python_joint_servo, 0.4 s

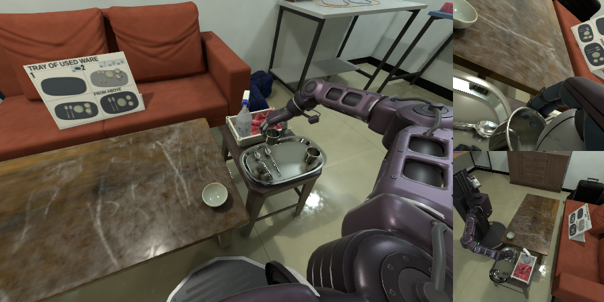R joints 94 73 -108 75 131 -61 -73, 481 -384 124, 0 0 -100, 50 87 0, 43, tips 13 11 104, 20 67 105, 5 67 105, -8 36 47, -18 35 43. Torso joints 302. Base. Head -24 49. Camera 123 -35 570, 60 -27 -75, -41 -91 0
arm.servo_j([1.644, 1.269, -1.889, 1.303, 2.287, -1.065, -1.269])
arm.gripper.move(0.043)
arm.move_thumb(0.013, 0.011, 0.104)
arm.move_index(0.020, 0.067, 0.105)
arm.move_middle(0.005, 0.067, 0.105)
arm.move_ring(-0.008, 0.036, 0.047)
arm.move_little(-0.018, 0.035, 0.043)
torso.move(0.302)
base.move(0.000, 0.000, 0.000)
head.move(-0.420, 0.850)

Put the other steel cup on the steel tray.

arm.servo_j([1.647, 1.269, -1.889, 1.307, 2.283, -1.064, -1.263])
arm.gripper.move(0.028)
arm.move_thumb(0.013, 0.024, 0.102)
arm.move_index(0.019, 0.061, 0.105)
arm.move_middle(0.005, 0.060, 0.104)
arm.move_ring(-0.009, 0.036, 0.046)
base.move(0.011, -0.084, -0.070)
